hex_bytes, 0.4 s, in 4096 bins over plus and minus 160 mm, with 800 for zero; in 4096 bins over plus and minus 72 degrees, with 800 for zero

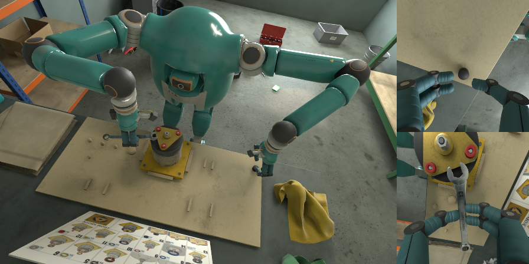R -146 576 372, 0 100 0, 8 0 -100, 7, tips 0 -13 129, 12 11 131, -12 11 131. L 325 711 364, 1 100 1, -14 -1 99, 28, tips 0 23 129, 12 -23 131, -12 -22 130. Base. Camera 766, 10 81 58, 99 -12 0

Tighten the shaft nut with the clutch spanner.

9298477E27FC80869AFFF800800800800800800800800800800800800800800800C50800800800800800800800800800800800800
